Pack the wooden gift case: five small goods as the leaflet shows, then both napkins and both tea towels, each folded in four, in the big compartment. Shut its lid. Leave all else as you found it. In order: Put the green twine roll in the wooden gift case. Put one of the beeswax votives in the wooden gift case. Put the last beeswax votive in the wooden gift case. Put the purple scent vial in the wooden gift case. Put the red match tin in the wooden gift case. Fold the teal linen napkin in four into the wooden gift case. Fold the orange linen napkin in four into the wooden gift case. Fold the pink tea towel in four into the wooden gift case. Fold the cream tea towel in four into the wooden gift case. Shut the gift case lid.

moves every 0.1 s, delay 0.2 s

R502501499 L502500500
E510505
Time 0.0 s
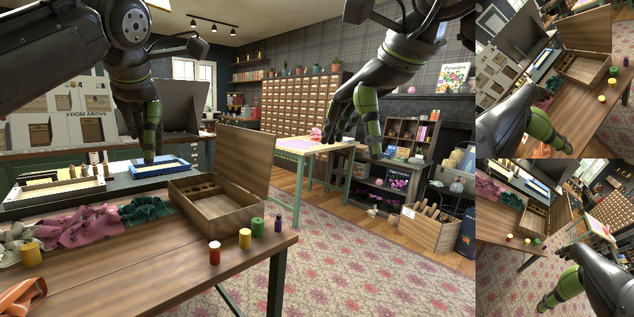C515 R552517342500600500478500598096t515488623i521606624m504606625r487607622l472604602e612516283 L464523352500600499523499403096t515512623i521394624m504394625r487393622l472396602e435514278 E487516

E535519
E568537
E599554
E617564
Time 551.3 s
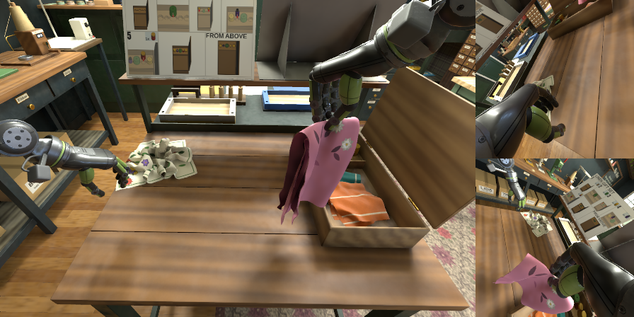C540 R544548335499600500435500576000t513533623i521547625m502547625r487547622l472549609e621516271 L424606346500600500424500435036t515479624i521428625m504428625r487427622l472426609e379549263 E500540

R536501501500514500500e505498489
R536501500500513500500e505500490
R536502500500512500500e505502491
R536504500500512499500e504502492
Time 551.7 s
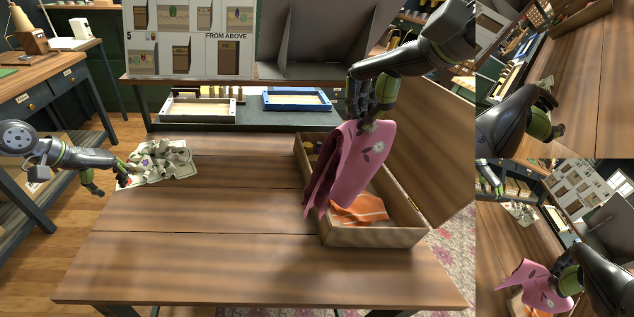C540 R558548335499600500452499588000t513533623i521547625m502547626r487547622l472549609e627520264 L424606346500600500424500435036t515479624i521428625m504428625r487427622l472426609e379549263 E500540

R536505500500511499500e504502492
R536505499500511500500
R536505499500512500500
R535505500500511500500
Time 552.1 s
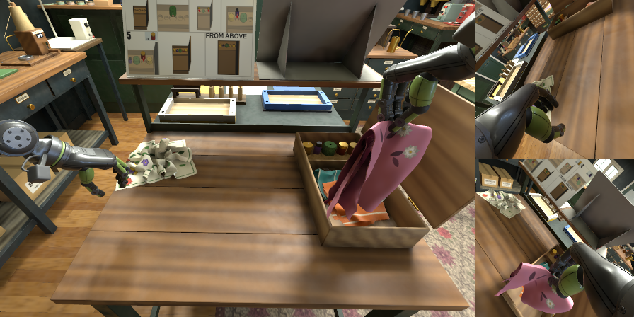C540 R573549336499600500468500595000t513533623i521547625m502547626r487547622l472549609e632524257 L424606346500600500424500435036t515479624i521428625m504428625r487427622l472426609e379549263 E500540

R528504500500509500500
R520503499500507500500
R511502499
R505501499m503491495
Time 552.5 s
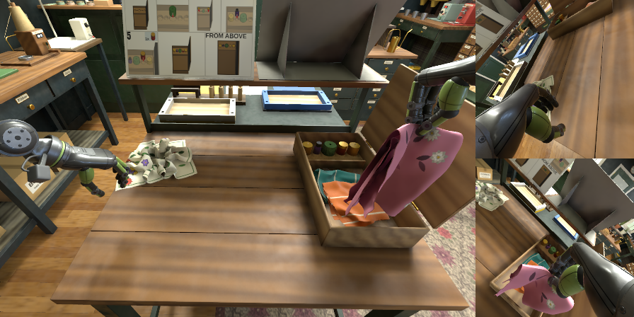C540 R586551336499600501482499598000t513533623i521547625m502547626r487547622l472549609e635530253 L424606346500600500424500435036t515479624i521428625m504428625r487427622l472426609e379549263 E500540

hold
hold
hold
hold
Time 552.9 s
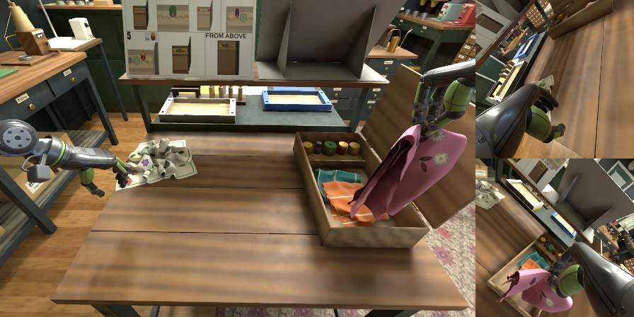C540 R588551336499600500484499599000t513533623i521547625m507548626r487547622l472549609e636531252 L424606346500600500424500435036t515479624i521428625m504428625r487427622l472426609e379549263 E500540

hold
hold
hold
hold
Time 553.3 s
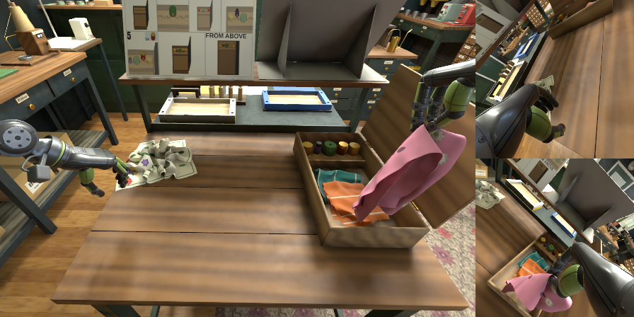C540 R588551336499600500484499599000t513533623i521547625m507548626r487547622l472549609e636531252 L424606346500600500424500435036t515479624i521428625m504428625r487427622l472426609e379549263 E500540

hold
hold
hold
hold
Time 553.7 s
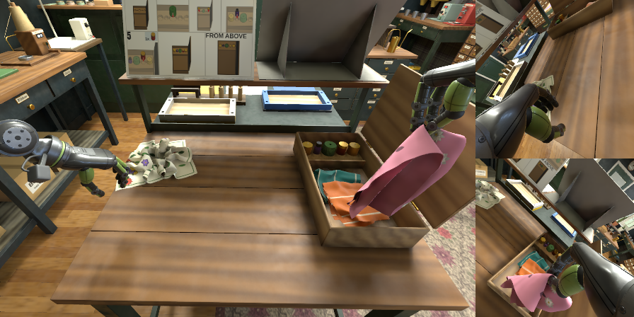C540 R588551336499600500484499599000t513533623i521547625m507548626r487547622l472549609e636531252 L424606346500600500424500435036t515479624i521428625m504428625r487427622l472426609e379549263 E500540

hold
hold
hold
hold
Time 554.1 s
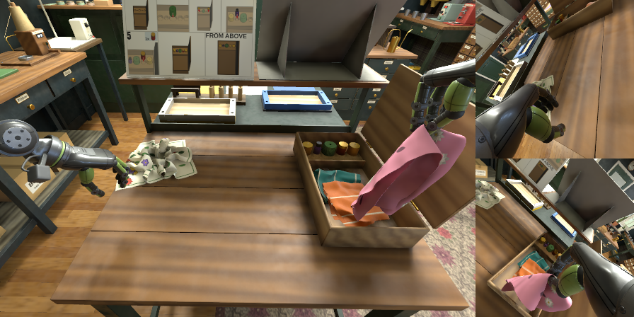C540 R588551336499600500484499599000t513533623i521547625m507548626r487547622l472549609e636531252 L424606346500600500424500435036t515479624i521428625m504428625r487427622l472426609e379549263 E500540

hold
hold
hold
hold
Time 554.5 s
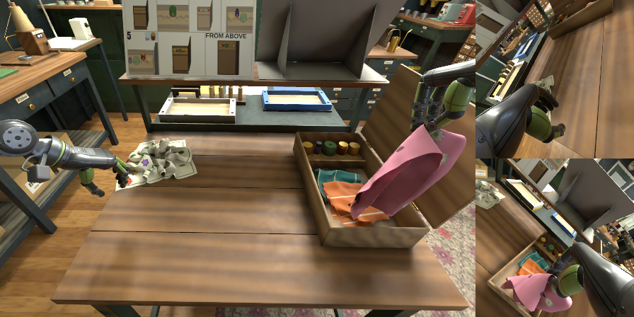C540 R588551336499600500484499599000t513533623i521547625m507548626r487547622l472549609e636531252 L424606346500600500424500435036t515479624i521428625m504428625r487427622l472426609e379549263 E500540

hold
hold
hold
hold
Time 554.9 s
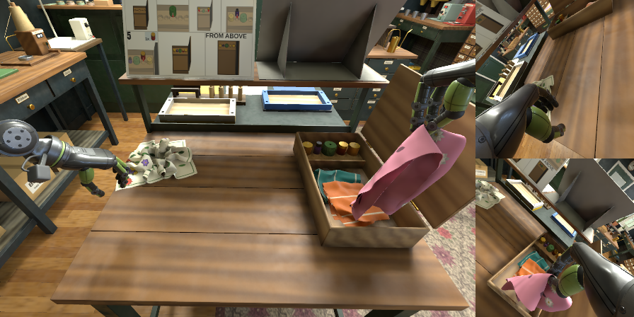C540 R588551336499600500484499599000t513533623i521547625m507548626r487547622l472549609e636531252 L424606346500600500424500435036t515479624i521428625m504428625r487427622l472426609e379549263 E500540

hold
hold
hold
hold
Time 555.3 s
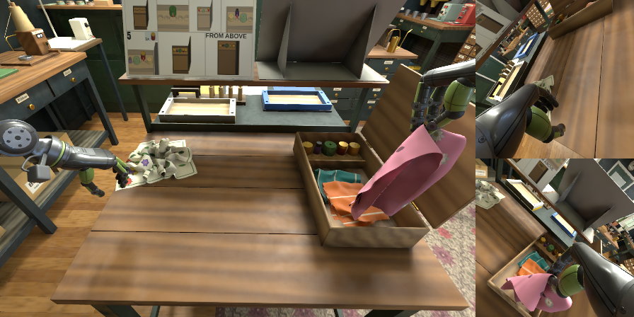C540 R588551336499600500484499599000t513533623i521547625m507548626r487547622l472549609e636531252 L424606346500600500424500435036t515479624i521428625m504428625r487427622l472426609e379549263 E500540

hold
hold
hold
hold
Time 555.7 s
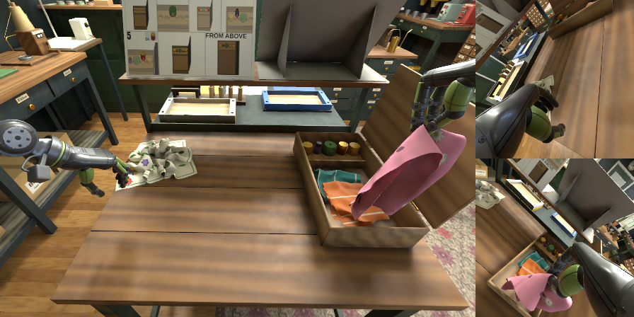C540 R588551336499600500484499599000t513533623i521547625m507548626r487547622l472549609e636531252 L424606346500600500424500435036t515479624i521428625m504428625r487427622l472426609e379549263 E500540

hold
hold
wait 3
R502502499500503500500
R502503499500507500500
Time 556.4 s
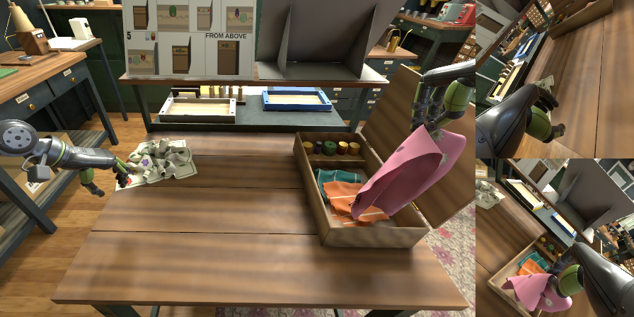C540 R588551336499600500484499599000t513533623i521547625m507548626r487547622l472549609e636531252 L424606346500600500424500435036t515479624i521428625m504428625r487427622l472426609e379549263 E500540

R501504500500510500500
R501504500500512500500
R502505499500514500500e492483506
R502505499500514500500
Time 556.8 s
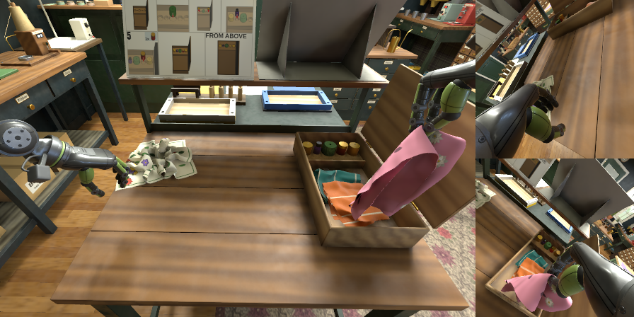C540 R588552336499600500495499600000t513533623i521547625m507548626r487547622l472549609e636530252 L424606346500600500424500435036t515479624i521428625m504428625r487427622l472426609e379549263 E500540

R502505499500514500500
R502506500499514500500
R502506500499514500500
R502505500500514499500
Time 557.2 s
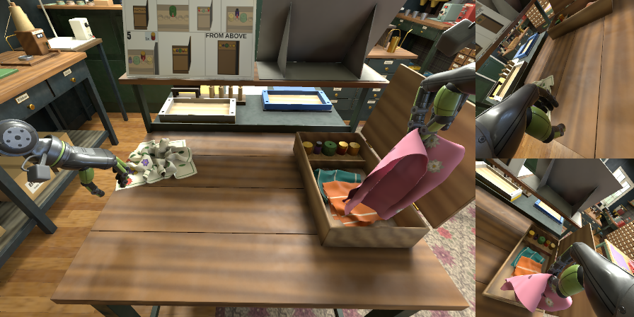C540 R588554336500600500516500599000t513533623i521547624m507548626r487547622l472549609e635527253 L424606346500600500424500435036t515479624i521428625m504428625r487427622l472426609e379549263 E500540

R502505499500514499500
R502505499500514500500
R502505500500514500500e491490515
R502506499500513500500
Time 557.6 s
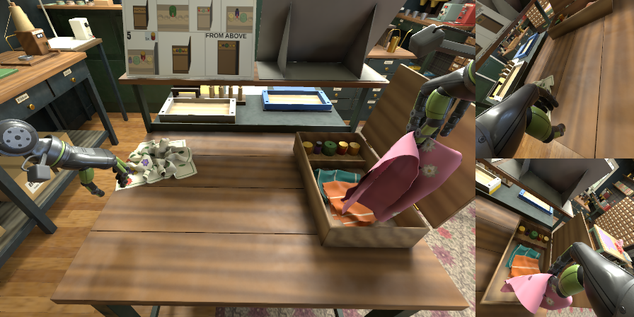C540 R588556337500600500536500593000t513533623i521547624m507548626r487547622l472549609e633524255 L424605346500600500424500435036t515479624i521428625m504428625r487427622l472426609e379549263 E500540

R502505499500511500500
R502503499500508500500
R501502499500504500500
hold
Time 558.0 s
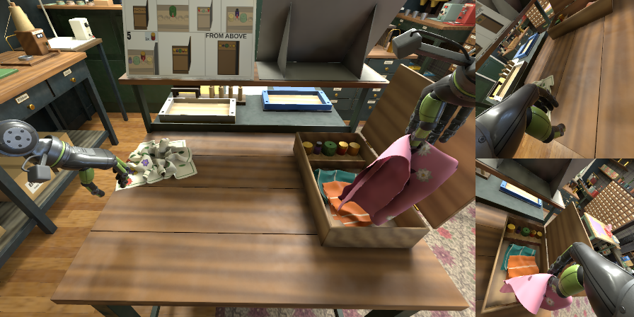C540 R589557337500600500552500585000t513533623i521547624m507548626r487547622l472549609e631523259 L424606346500600500424500435036t515479624i521428625m504428625r487427622l472426609e379549263 E500540

R502501499
hold
hold
hold
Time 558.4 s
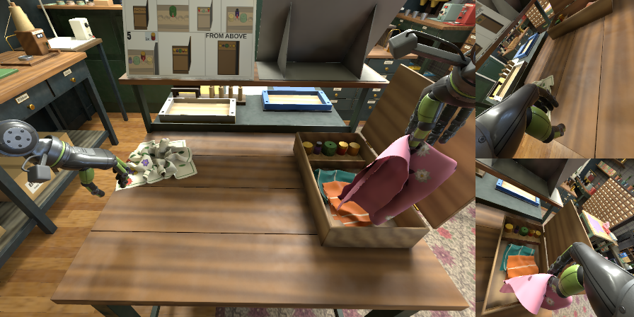C540 R589558337501600500554500584000t513533623i521547624m507548626r487547622l472549609e631523259 L424606346500600500424500435036t515479624i521428625m504428625r487427622l472426609e379549263 E500540

hold
hold
hold
hold
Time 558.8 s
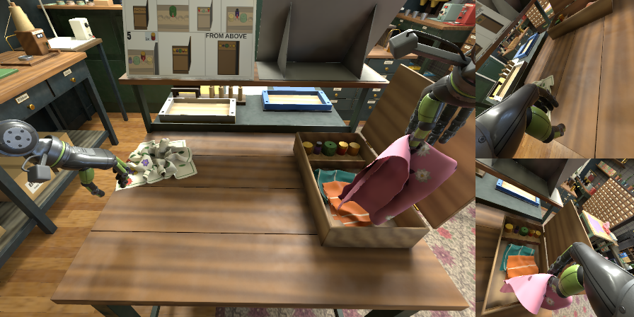C540 R589558337500600500554500584000t513533623i521547624m507548626r487547622l472549609e631523259 L424606346500600500424500435036t515479624i521428625m504428625r487427622l472426609e379549263 E500540

hold
hold
hold
hold
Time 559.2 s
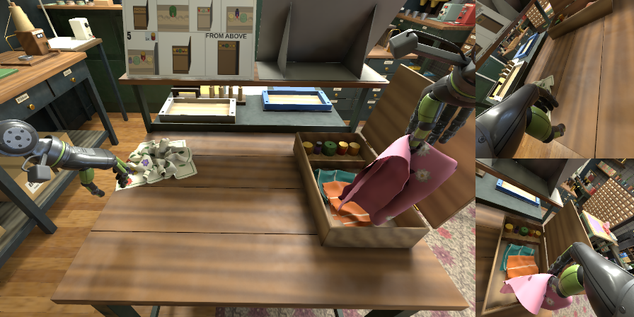C540 R589558337500600500554500584000t513533623i521547624m507548626r487547622l472549609e631523259 L424606346500600500424500435036t515479624i521428625m504428625r487427622l472426609e379549263 E500540

hold
hold
hold
hold
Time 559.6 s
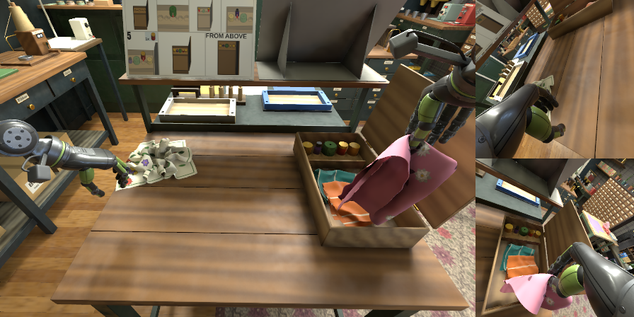C540 R589558337500600500554500584000t513533623i521547624m507548626r487547622l472549609e631523259 L424606346500600500424500435036t515479624i521428625m504428625r487427622l472426609e379549263 E500540

hold
R500500500500501500500 L508495498499498498500t500511500i500488500m500489500r500489500l500488500
R499498501500502500500 L517489498497495496500t500517500i500483500m500484500r500483500l501485500
R499497501500503500500 L526482499495493493500m500486500r500487500
R498496501500504501500 L532477499494491491500i500493500r500493500e503491505
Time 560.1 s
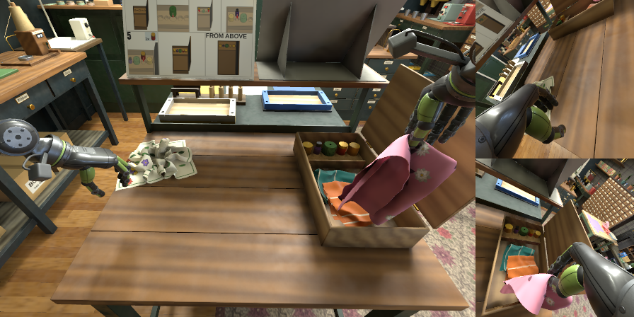C540 R588557337501600500555500584000t513533623i521547624m507548626r487547622l472549609e630522260 L426604346502600498426501433048t515485624i521421625m504421625r487421622l472418610e379549263 E500540

R498496502500504501500 L535474498493490490500l500498500
R498496502500504500500 L536474498493489490500m500499500l499498499
R497496502500504500500 L536475498493489490500
R497496502500504500500 L535475498493490490500
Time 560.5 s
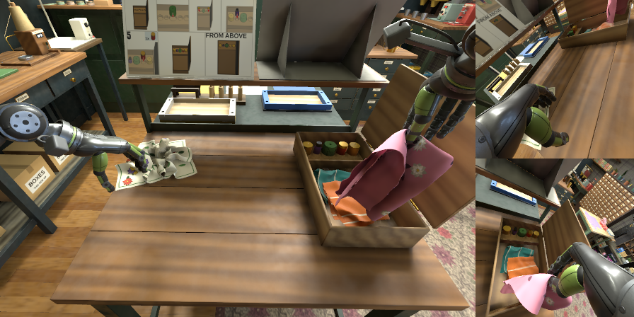C540 R587555338500600500559500580000t512533623i521547624m507548626r487547622l472549609e628520262 L439594345516598490436503423070t515496624i521411625m504411625r487411622l473409609e381545267 E500540

R497496502500504500500 L535475498493490489500
R497497502500504500500 L536475497493490489500
R496497502500504501500 L536476497493489490500e505491506
R496497502500504501500 L537478497494489490500e505489505
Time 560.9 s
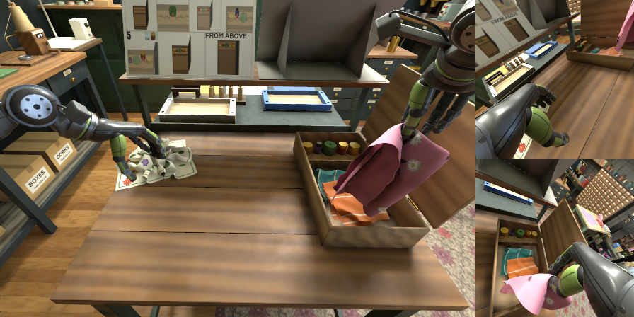C540 R585553340500600500564500577000t512533623i521546624m507548626r487547622l472549609e626517264 L454583345532593484449502414070t515496624i521411625m504411625r487410622l473412609e384542271 E500540

R496498502500504500500 L538480497495490489500e505489504
R496498502500504500500 L539482496497491489500e505491504
R496499502500504500500 L541484495498491490500e505493505
R495499502500503500500 L542485495499492490500e506493506
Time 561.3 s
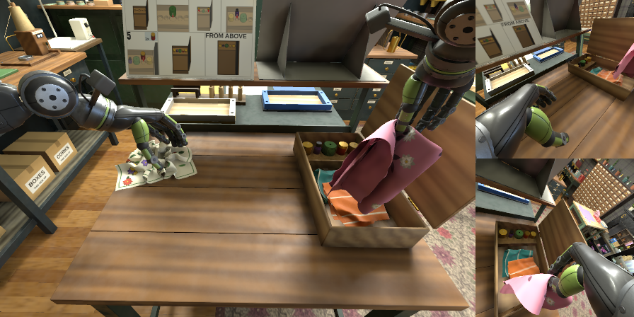C540 R583552341500600499569501573000t512533623i521546624m507548626r487547622l472549609e623515267 L470573344549585482463501407070t515496624i521411625m504411625r487410622l473412609e387536275 E500540

R495500502500503500500 L542485495499492489500e507491506
R495500502500504500500 L543486494499491489500
R495500502500504500500 L543486494499491489500
R495501502500504500500 L543487494499491489500
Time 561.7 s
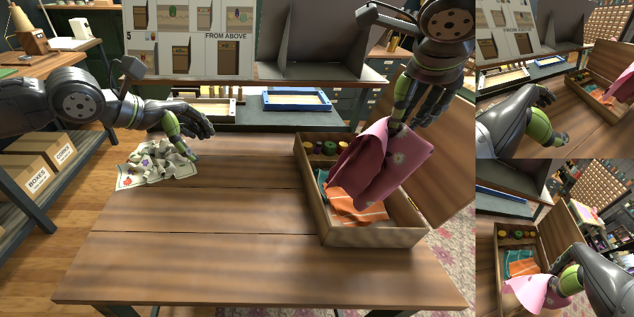C540 R580552342500600499572500569000t512533623i521546624m507548626r487547622l472549609e620512269 L488567343563577487476504403070t515496624i521411625m504411625r487410622l473412609e392531279 E500540

R495501502500504500500 L543487494499491489500
R495500502501503500500 L543487494498492490500
R494500502501503500500 L542488494498492490500
R494501502500504500500 L542488494499491489500e518505517
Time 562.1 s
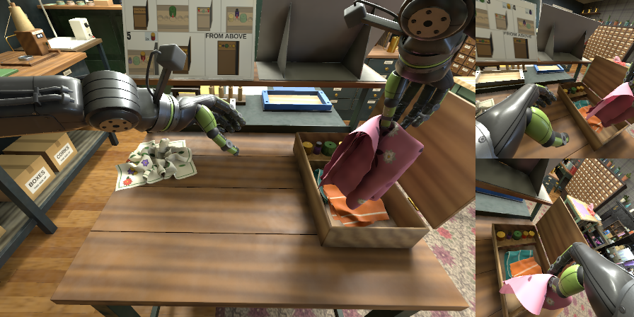C540 R577552344500600499576500565000t512533623i521546624m507548626r487547622l472549609e616511272 L506560341575566495489505401070t515496624i521411625m504411625r487410622l473412609e400524285 E500540

R494501502500504501500 L543488494499491489500
R495501502500504501500 L543487494498491489500
R495501502500503500500 L543487495498491489500
R495501502500503500500 L541488495499491490500e527504516
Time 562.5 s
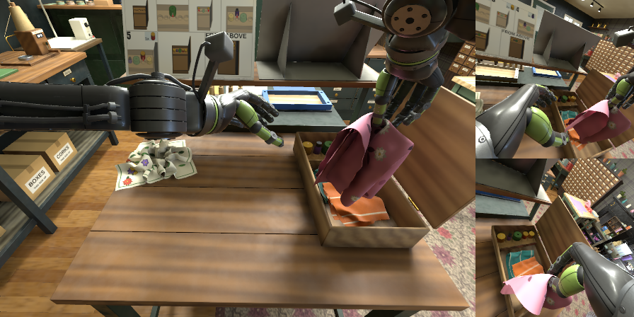C540 R574551345499600500580500560000t512533623i521546624m507548626r487547622l472549609e613509275 L524554339584554504503504400070t515496624i521411625m504411625r487410622l473412609e412525295 E500540

R496500501500503500500 L534490495499493491500
R497500500500502500500 L525492495500495493500e514509509
L513497497e503509504
L505499499500499499500e494505500
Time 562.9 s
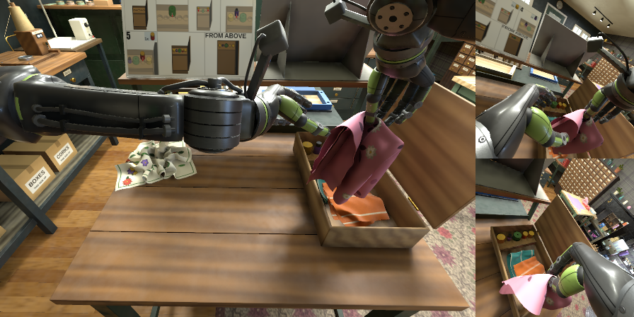C540 R571551346500600500582500557000t512533623i521546624m507548626r487547622l472549609e609508277 L539548338590542513515501401070t515496624i521411625m504411625r487410622l473412609e427527304 E500540

hold
hold
hold
hold
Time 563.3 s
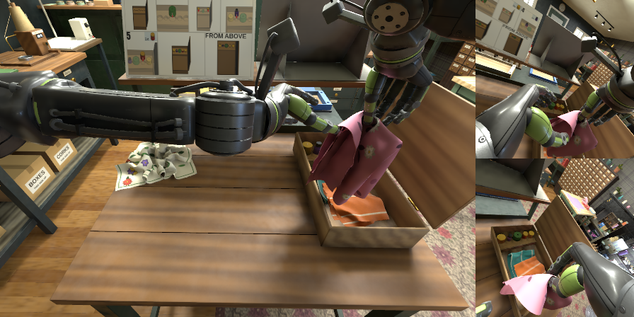C540 R571551346500600500582500557000t512533623i521546624m507548626r487547622l472549609e609508278 L541547338590540515516500401070t515496624i521411625m504411625r487410622l473412609e430529306 E500540

L501502499
R502501498
hold
hold
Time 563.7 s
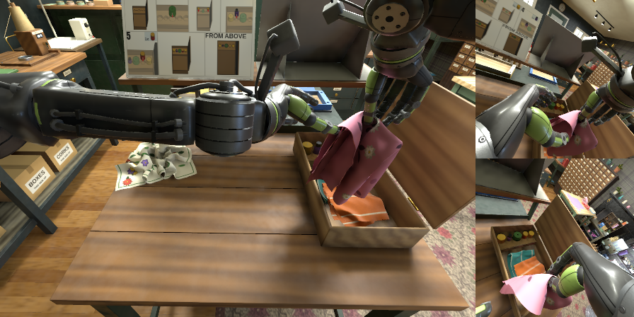C540 R571552346500600500582500557000t512533623i521546624m507548626r487547622l472549609e609508278 L541548338590541515516500401070t515496624i521411625m504411625r487410622l473412609e430529306 E500540

hold
hold
hold
hold
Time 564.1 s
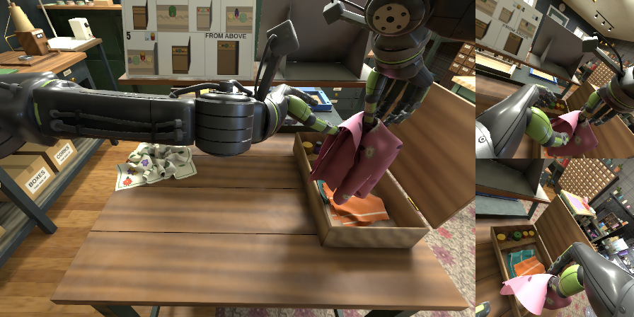C540 R571552346500600500582500557000t512533623i521546624m507548626r487547622l472549609e609508278 L541548338590541515516500401070t515496624i521411625m504411625r487410622l473412609e430529306 E500540

hold
hold
hold
hold
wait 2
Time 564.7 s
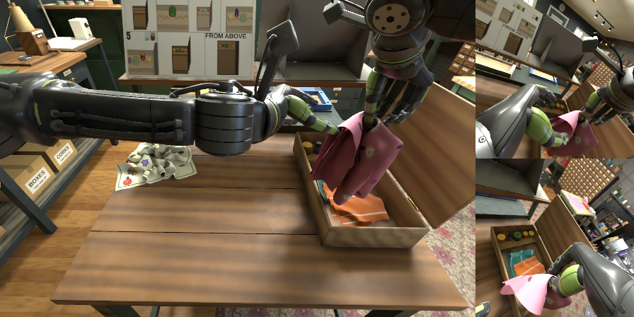C540 R571552346500600500582500557000t512533623i521546624m507548626r487547622l472549609e609508278 L541548338590541515516500401070t515496624i521411625m504411625r487410622l473412609e430529306 E500540

hold
L506503500
L511505500500498500500e502509503
Re490493503 L517508501500497500500e510516507
R502501499 L521509502500496500500e514520509
L523509503500496500500e516522509
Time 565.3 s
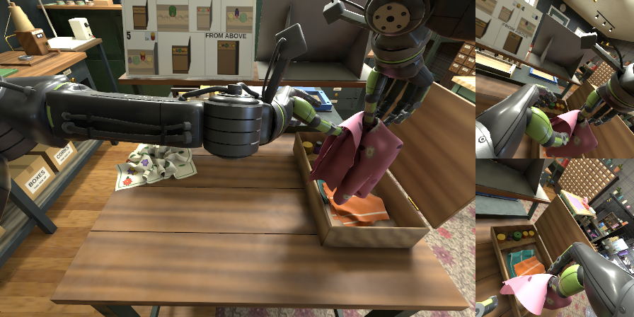C540 R571551346500600500582500557000t512533623i521546624m507548626r487547622l472549609e609507278 L544548338590540516518500402070t515496624i521411625m504411625r487410622l473412609e432531307 E500540

L522510503500497500500
L522510503500498500500
L521510503
L517508502
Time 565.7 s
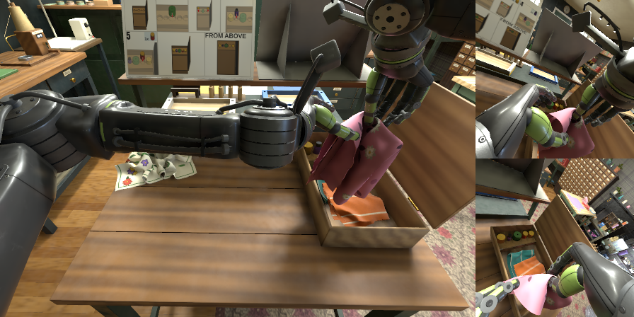C540 R571552346500600500582500557000t512533623i521546624m507548626r487547622l472549609e608507277 L553552340589541520522500402070t515496624i521411625m504411625r487410622l473412609e443539311 E500540

L513506501
hold
L503502499
hold
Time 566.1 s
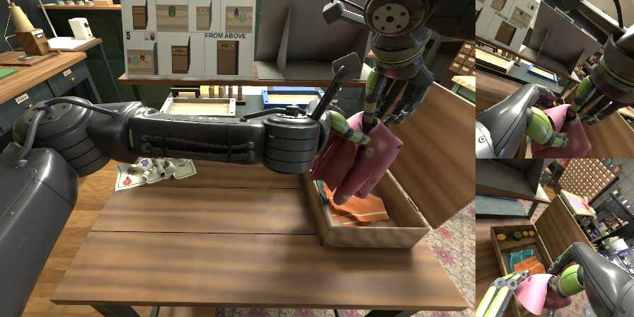C540 R571552346500600500582500557000t512533623i521546624m507548626r487547622l472549609e608507277 L559555341589541521523500403070t515496624i521411625m504411625r487410622l473412609e450541312 E500540

hold
hold
L502500500
hold
hold
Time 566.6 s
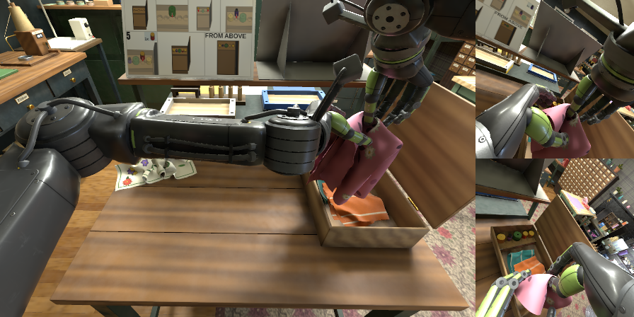C540 R571552346500600500582500557000t512533623i521546624m507548626r487547622l472549609e608507277 L559555341589541521523500403070t515496624i521411625m504411625r487410622l473412609e450542312 E500540

L501500499t500494500i500506500m500505500r500504500l500502500
Ll500502500
Lt500495500i500506500m500505500r500504500l499501499
Lt500495500i500506500m500505500r500504500l499498499
